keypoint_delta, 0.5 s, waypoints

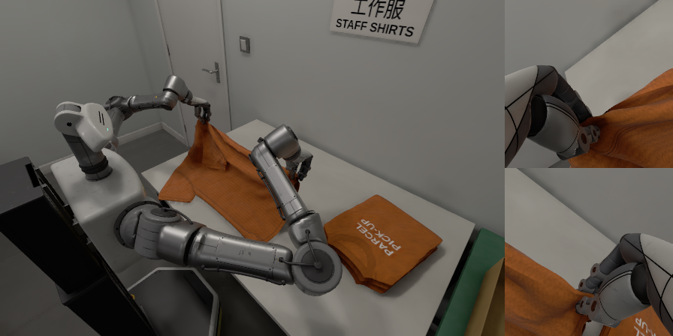R 145 583 678, 0 100 1, 72 0 69, 0, tips 17 41 134, 26 53 135, 6 53 135, -11 51 132. L -249 584 1092, 0 100 0, -72 0 -69, 0, tips 18 -48 131, 18 -65 136, 6 -62 136, -12 -57 131. Base. Camera 792, -1 63 78, 100 2 0

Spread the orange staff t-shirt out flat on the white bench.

R519519517490498491490500491t506541478i492477488m500487493r500501500 L517518518491498492491501492t503472484i503526489m500512494r500501500 B500500500
